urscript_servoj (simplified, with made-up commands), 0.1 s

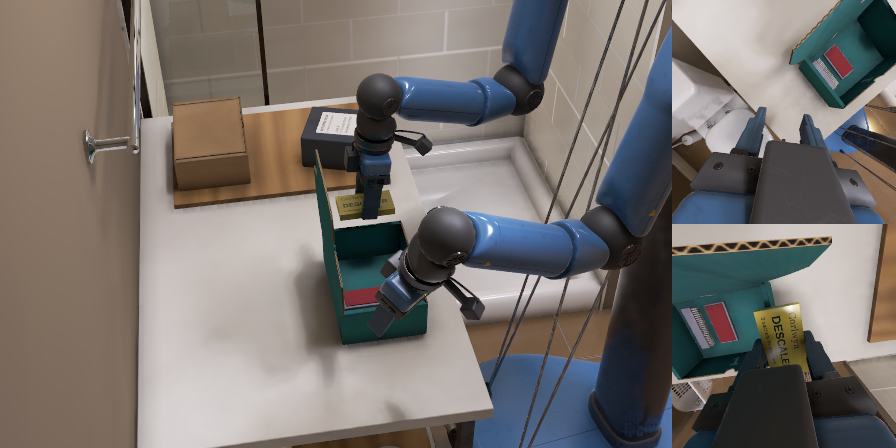R joints -15 3 111 -3 -108 21, 450 -130 967, 10 -2 -99, -14 -99 1, 54. L joints 11 12 108 24 -109 -59, 525 213 1032, 22 -35 -91, -86 -52 -1, 50. Torso joints 792. Base. Camera 867 1162 2057, -20 -74 -64, -96 29 -3
right: servoj([-0.2552, 0.0449, 1.9414, -0.0471, -1.8932, 0.3742])
right: rq_move(108)
left: servoj([0.1850, 0.2056, 1.8916, 0.4136, -1.9065, -1.0375])
left: rq_move(120)
set_torso([0.792])
set_base([0.000, 0.000, 0.0000])

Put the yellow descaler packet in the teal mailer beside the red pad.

right: servoj([-0.3643, 0.1010, 1.8392, -0.0502, -1.8475, 0.4841])
right: rq_move(114)
left: servoj([0.1853, 0.2057, 1.8916, 0.4144, -1.9066, -1.0375])
set_base([0.000, 0.000, -0.0002])
